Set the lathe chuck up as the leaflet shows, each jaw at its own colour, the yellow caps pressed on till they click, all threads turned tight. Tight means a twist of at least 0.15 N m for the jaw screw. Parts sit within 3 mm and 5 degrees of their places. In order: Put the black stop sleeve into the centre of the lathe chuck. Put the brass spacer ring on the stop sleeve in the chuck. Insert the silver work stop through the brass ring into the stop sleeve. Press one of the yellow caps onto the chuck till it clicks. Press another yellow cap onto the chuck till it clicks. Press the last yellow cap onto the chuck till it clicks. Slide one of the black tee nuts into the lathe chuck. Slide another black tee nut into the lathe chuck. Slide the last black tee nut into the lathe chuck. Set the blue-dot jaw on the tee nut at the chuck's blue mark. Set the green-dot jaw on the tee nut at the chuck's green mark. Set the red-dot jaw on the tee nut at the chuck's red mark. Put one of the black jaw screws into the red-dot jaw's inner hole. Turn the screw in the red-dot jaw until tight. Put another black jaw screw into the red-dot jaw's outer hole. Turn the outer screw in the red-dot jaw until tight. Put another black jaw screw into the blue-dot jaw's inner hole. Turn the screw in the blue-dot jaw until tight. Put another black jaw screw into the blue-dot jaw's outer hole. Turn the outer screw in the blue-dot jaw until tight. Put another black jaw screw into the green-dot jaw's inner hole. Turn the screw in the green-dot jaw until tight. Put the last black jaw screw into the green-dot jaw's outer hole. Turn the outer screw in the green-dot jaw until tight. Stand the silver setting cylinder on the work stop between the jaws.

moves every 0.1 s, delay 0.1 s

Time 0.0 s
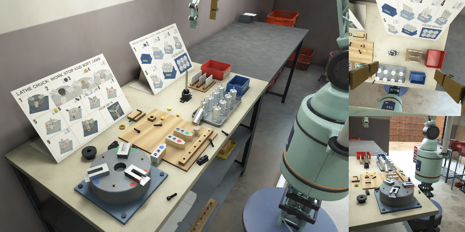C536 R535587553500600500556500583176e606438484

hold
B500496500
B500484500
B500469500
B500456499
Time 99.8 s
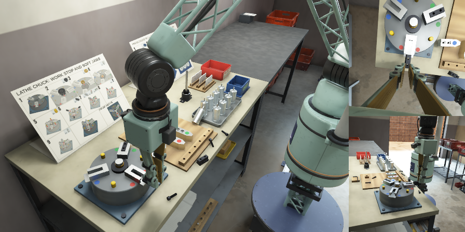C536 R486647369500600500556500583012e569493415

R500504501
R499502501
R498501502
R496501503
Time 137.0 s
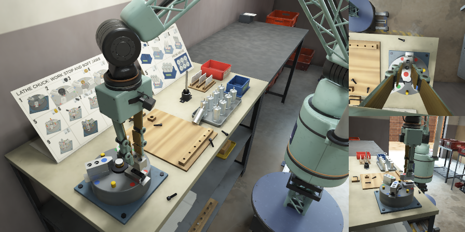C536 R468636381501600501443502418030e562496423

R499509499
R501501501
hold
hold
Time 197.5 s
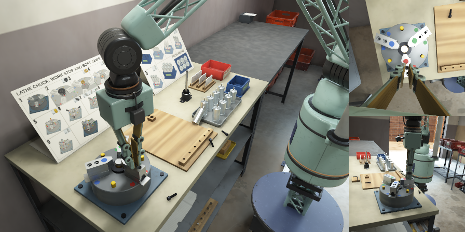C536 R468639381500600500584500554010e562496422

R500501500500519500500
R500501500500515500500
R500501500500514500500
R500501500500513500500
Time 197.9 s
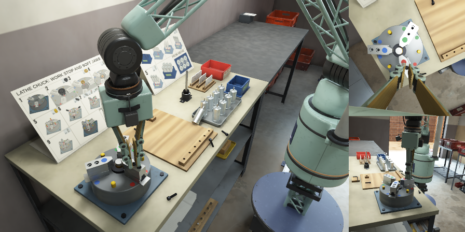C536 R468639381500600500594500534010e562496422

R500501500500514500500
R500501500500514500500
R500501500500514500500
R500501500500514500500
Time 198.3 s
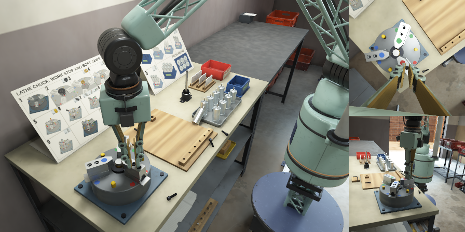C536 R468639381500600500599500511010e562496422

R500501500500514500500
R500500500500496500500
hold
hold
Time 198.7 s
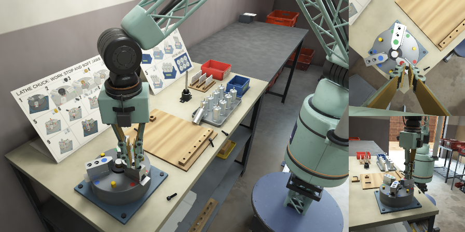C536 R468639381500600500600500510010e562496422

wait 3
R500501500500502500500
R500501500500512500500
R500501500500521500500
R500501500500516500500
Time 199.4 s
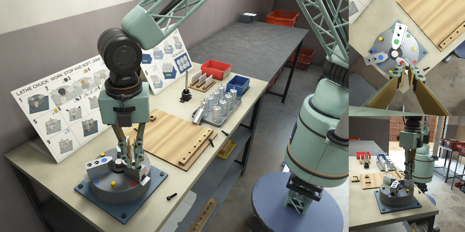C536 R468639381500600500600500498010e562496422

R500501500500506500500
hold
hold
R500501500500517500500
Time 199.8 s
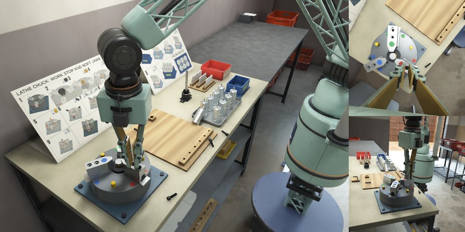C536 R468639381500600500599500489010e562496422

R500501500500534500500
R500501500500536500500
R500501500500521500500
hold
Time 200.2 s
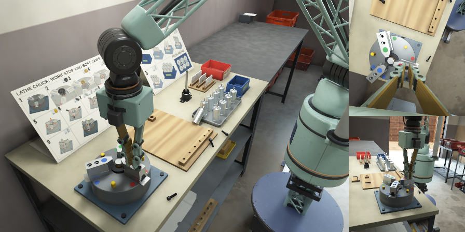C536 R468639381500600500589500454010e562496422

hold
R500501500500516500500
R500501500500534500500
R500501500500536500500
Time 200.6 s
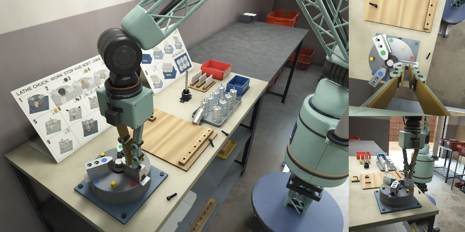C536 R468639381500600500577500436010e562496422

R500501500500520500500
hold
hold
R500500500
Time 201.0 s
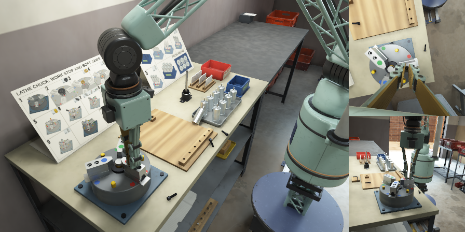C536 R468639381500600500558500419010e562496422

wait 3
R500500500500500500510
R500500500500500500507
hold
hold
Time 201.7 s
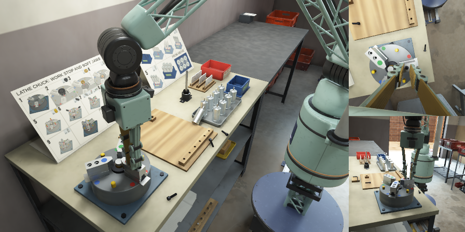C536 R468639381500600500558500419018e562496423

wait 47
R500500500
R500499500
R500499500500489500500
R500499500500473500500
R500500500500462500500
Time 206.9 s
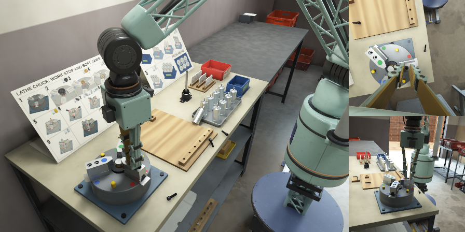C536 R468639381500600500567500426018e562496423

R500500500500459500500
R500500500500458500500
R500500500500458500500
R500500500500458500500
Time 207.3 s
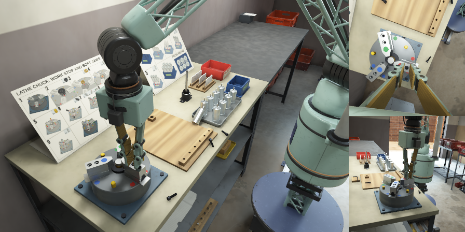C536 R468639381500600500595500469018e562496423

R500500500500459500500
R500500500500459500500
R500499500500459500500
R499500500500458500500
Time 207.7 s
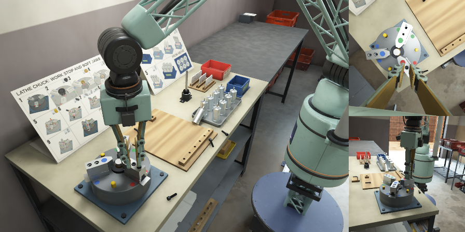C536 R468639381500600500593500536018e562495423

R499500500500458500500
R500500500500459500500
R501500500500459500500
R500500500500459500500
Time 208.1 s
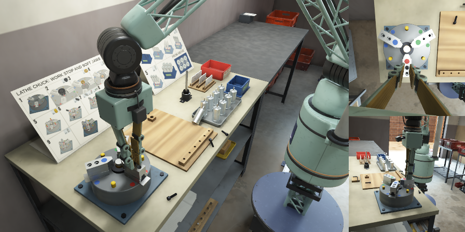C536 R468638381500600500556500583018e562495423

R500500500500459500500
R500500500500459500500
R500500500500459500500
R499500500500459500500
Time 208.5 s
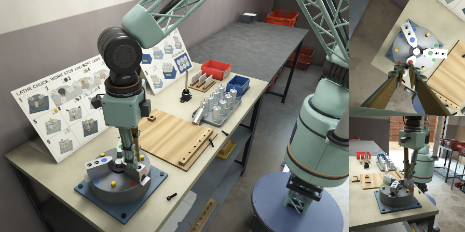C536 R468638381500600500499500600018e562496423

R500500500500458500500
R500500500500458500500
R500500500500458500500
R500500500500459500500
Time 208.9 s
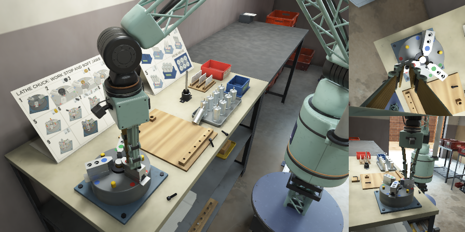C536 R468638381500600500441500581018e562496423

R500500500500459500500
R500500500500459500500
R500500500500459500500
R500500500500459500500
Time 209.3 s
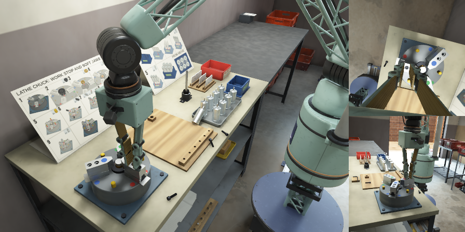C536 R468638381500600500406500533018e562496423

R500500500500458500500
R501500500500461500500
R501502500500476500500
R500503500500491500500
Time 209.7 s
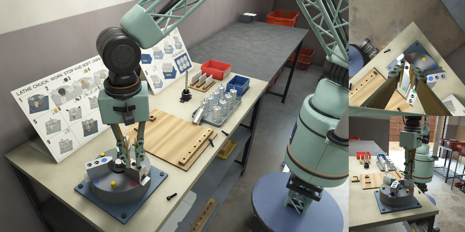C536 R468638381500600500403500477018e562496422

hold
hold
R500502500500501500483
hold
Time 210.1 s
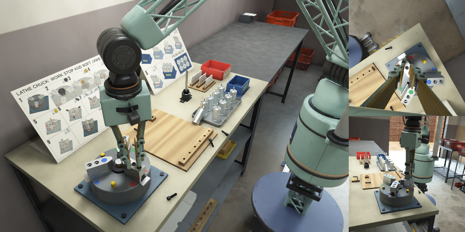C536 R468639381500600500404500473017e562496422

hold
hold
hold
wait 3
R500501500500517500500
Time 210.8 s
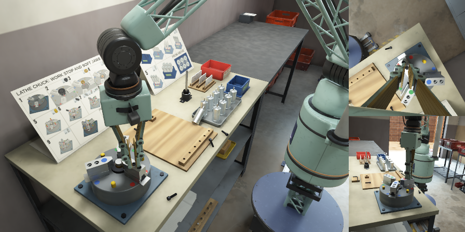C536 R468639381500600500404500474010e562496422

R500501500500534500500
R500501500500542500500
R500501500500543500500
R500501500500543500500
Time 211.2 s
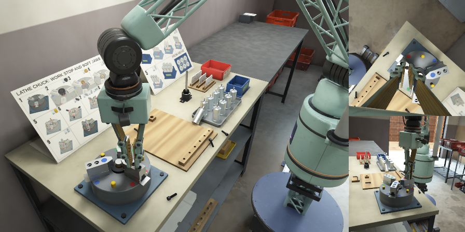C536 R468639381500600500402500520010e562496422

R500501500500542500500
R499501500500541500500
R500501500500542500500
R500501500500542500500
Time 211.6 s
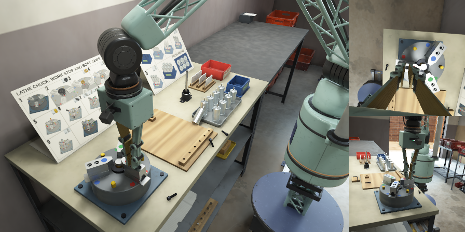C536 R468639381500600500431500573010e562496423

R500501500500541500500
R500501500500542500500
R500501500500542500500
R500501500500542500500
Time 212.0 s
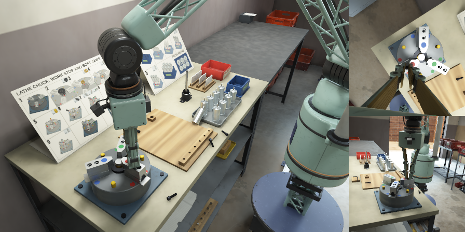C536 R468639381500600500486500599010e562496422

R500501500500542500500
R500501500500542500500
R500501500500542500500
R500501500500543500500
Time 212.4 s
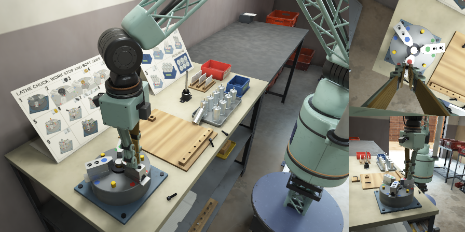C536 R468639381500600500544500590011e562496422

R500501500500542500500
R499501500500533500500
R499501500500522500500
R500501500500516500500
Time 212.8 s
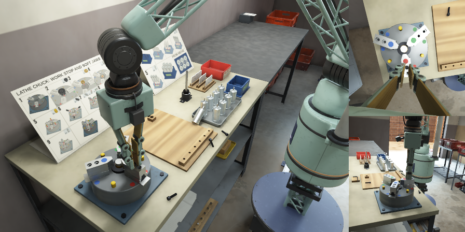C536 R468639381500600500581500558012e562496422

R500501500500514500500
R500501500500514500500
R500501500500514500500
R500501500500513500500
